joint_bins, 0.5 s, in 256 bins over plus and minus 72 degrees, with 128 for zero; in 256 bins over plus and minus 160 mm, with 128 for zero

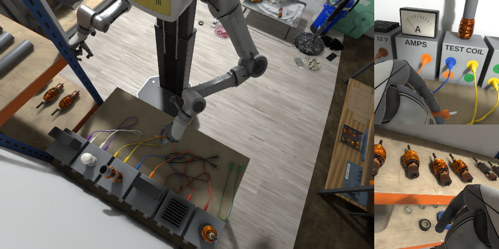R joints -34 11 -12 134 -12 -65 49, 327 -329 847, 12 17 -98, 82 -57 0, 13, tips 16 30 122, 18 72 124, 7 47 80, -11 44 71. L joints -9 46 -28 119 4 -39 90, 512 291 885, 29 -55 -78, -90 -43 -3, 0, tips 18 -40 122, 19 -62 123, 7 -48 68, -11 -47 60. Torso joints 841. Base. Camera 739 484 1720, -38 -13 -92, -49 87 8

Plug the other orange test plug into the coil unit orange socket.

128 128 128 128 128 128 128 34 128 128 128 128 128 128 128 128 128 128 128 128 130 84 135 121 73 91 149 0 128 127 128 128 128 128 128 128 128 128 128 128 128 128 128 128
